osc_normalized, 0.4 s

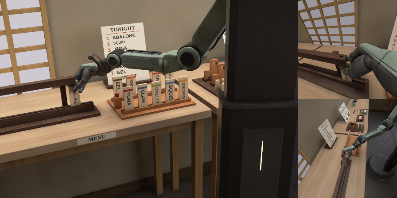R 380 707 132, -20 64 -75, 92 39 9, 3, tips 20 44 149, 27 67 150, 5 66 151, -16 60 146. Camera -1300 333 757, 92 2 -38, 1 -100 -4

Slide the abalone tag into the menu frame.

[-0.005, 0.007, -0.002, 0.000, 0.000, 0.000, 0.90, 0.000, -0.101, 0.031, 0.001, 0.069, 0.021, 0.003, 0.051, 0.019, 0.000, 0.008, 0.000]
